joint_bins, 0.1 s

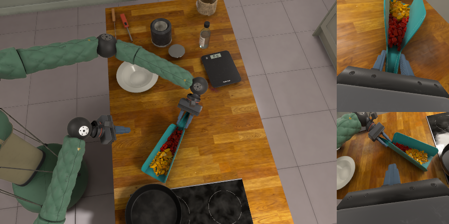R joints 67 6 -72 110 31 -80 -128, 687 318 195, 59 50 -64, 64 -76 0, 0. L joints 60 55 -61 62 -55 87 -94, 870 510 21, -5 -79 -61, -100 7 0, 37. Torso joints 729. Camera 1035 34 1240, -19 38 -91, 91 41 -2

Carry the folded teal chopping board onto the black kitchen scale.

128 128 128 128 128 128 128 0 127 127 129 126 131 130 127 65 128
